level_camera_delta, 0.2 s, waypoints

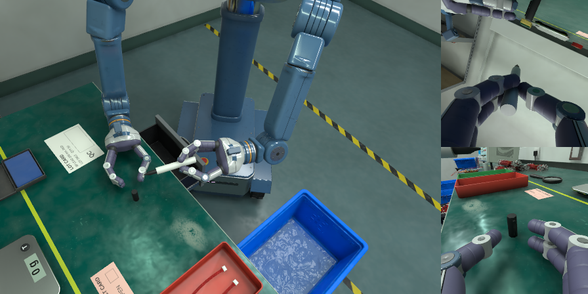R -172 678 412, 31 22 -92, -95 1 -32, 32, tips 0 -25 145, 12 24 146, -12 24 146. L -32 589 404, -94 -7 -33, 29 34 -89, 0, tips 0 11 144, 12 -2 144, -12 -10 147. Camera 1461, 7 78 62, 100 -9 0

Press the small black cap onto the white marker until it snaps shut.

R512506473500504500495t500504499i500496499m500497499 L501500500500500500500t500484492i500502499m500521489
